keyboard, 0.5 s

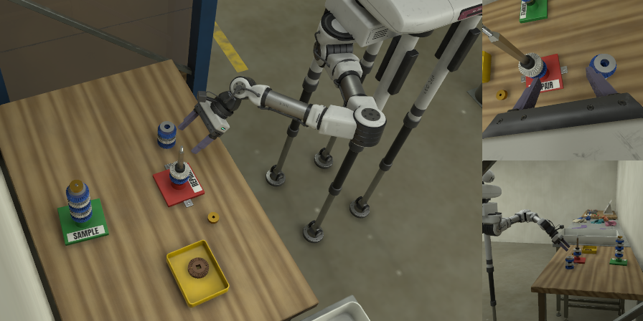R 28 1340 1029, -63 70 -33, -47 0 88, 85. Camera 1457, 11 81 58, 99 -14 0

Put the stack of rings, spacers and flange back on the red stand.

> a38 f7 w67
